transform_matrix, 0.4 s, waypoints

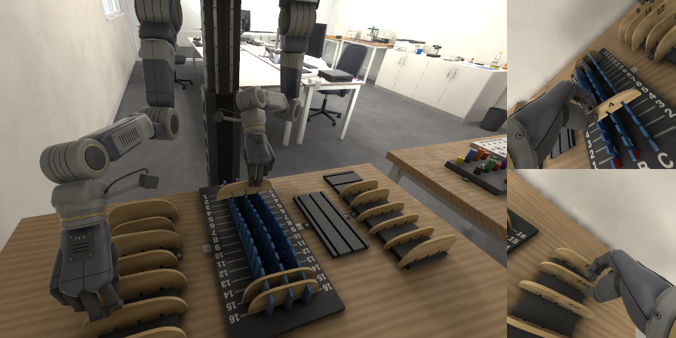R 621 -357 96, 4 0 -100, 100 -1 4, 14, tips 15 32 125, 24 62 126, 6 61 125, -10 40 66, -21 39 60. L 383 -23 99, 5 -3 -100, -100 5 -6, 1, tips 14 -39 124, 23 -55 125, 6 -55 125, -10 -43 56, -22 -41 51. Base. Camera 877 -217 517, -76 30 -58, 33 94 6
right matrix: 0.006 0.999 0.036 0.621 1.000 -0.006 0.001 -0.357 0.002 0.036 -0.999 0.096; gripper: 0.014; thumb: 0.015 0.032 0.125; index: 0.024 0.062 0.126; middle: 0.006 0.061 0.125; ring: -0.010 0.040 0.066; little: -0.021 0.039 0.060
left matrix: -0.049 -0.997 0.054 0.383 -0.998 0.048 -0.027 -0.023 0.024 -0.056 -0.998 0.099; gripper: 0.001; thumb: 0.014 -0.039 0.124; index: 0.023 -0.055 0.125; middle: 0.006 -0.055 0.125; ring: -0.010 -0.043 0.056; little: -0.022 -0.041 0.051
base: 0.000 0.000 0.000

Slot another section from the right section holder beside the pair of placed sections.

right matrix: 0.006 0.999 0.037 0.630 1.000 -0.006 0.001 -0.355 0.001 0.037 -0.999 0.072; thumb: 0.015 0.033 0.125; middle: 0.007 0.062 0.125; little: -0.022 0.039 0.059
left matrix: -0.052 -0.997 0.062 0.384 -0.998 0.050 -0.033 -0.023 0.030 -0.064 -0.998 0.064; gripper: 0.000; thumb: 0.015 -0.054 0.119; index: 0.022 -0.048 0.122; middle: 0.005 -0.046 0.122; little: -0.021 -0.041 0.051
